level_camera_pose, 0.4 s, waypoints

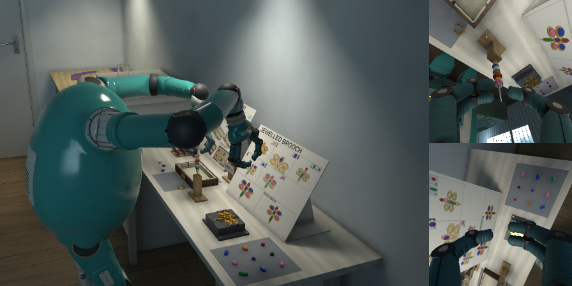R 123 577 1409, 33 94 6, -70 29 -65, 22, tips 0 -20 130, 12 19 131, -12 19 130. L -52 665 1705, -1 91 -42, 91 -16 -37, 19, tips 0 18 129, 12 -17 130, -12 -17 131. Base. Camera 846, 1 34 94, 100 -2 0
R531644602533594506430529435022t500500500i500500500m500500500 L487666676499591458591484463019t500500500i500500500m500500500 B500500500

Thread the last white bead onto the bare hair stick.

Ri500499500 L482658686501593462592484464018
